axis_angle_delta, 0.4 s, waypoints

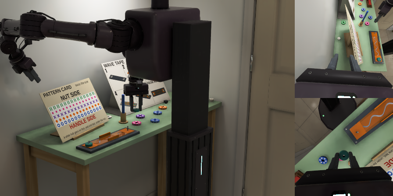R 299 -117 99, 0 0 -100, 52 85 0, 30. L 564 261 269, 1 -58 -81, -100 -1 0, 36. Base. Camera -1130 1413 732, 64 -72 -27, -75 -66 0

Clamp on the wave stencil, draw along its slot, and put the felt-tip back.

right position: -2.2 8.0 -2.5; rotation: 0.06 0.02 1.00 3.6; gripper: 2.5
left position: 0.0 0.1 0.0; rotation: 0.12 -0.33 0.94 0.3
base: 0.0 0.0 0.0
